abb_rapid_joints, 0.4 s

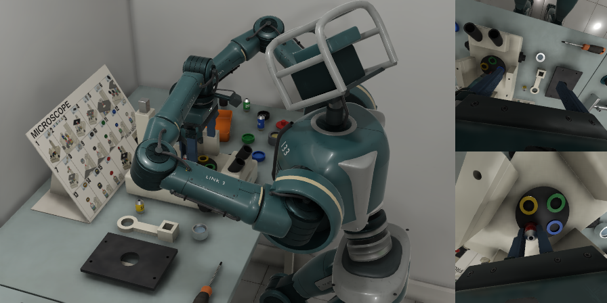R joints -64 147 56 101 -71 69 4, 465 -158 100, 0 0 -100, -80 60 0, 23. L joints 110 14 -78 101 -68 102 -89, 352 -6 268, 0 0 -100, 0 100 0, 110. Torso joints 306. Base. Camera -169 1226 1161, 29 -77 -56, -94 -34 -1
T_ROB_R: MoveAbsJ [-63.6,146.8,56.1,100.6,-70.6,68.9,4.2], vmax, fine, tool0;
T_ROB_R: g_MoveTo 23.2;
T_ROB_L: MoveAbsJ [109.6,14.2,-78.4,100.5,-67.9,101.9,-89.3], vmax, fine, tool0;
T_ROB_L: g_MoveTo 110.0;
Set_torso [305.6];
Set_base [0.0,0.0,0.0];

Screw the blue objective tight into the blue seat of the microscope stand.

T_ROB_R: MoveAbsJ [-63.0,146.7,56.4,100.6,-70.0,69.5,4.0], vmax, fine, tool0;
T_ROB_R: g_MoveTo 38.2;
Set_base [-0.2,0.0,0.0];
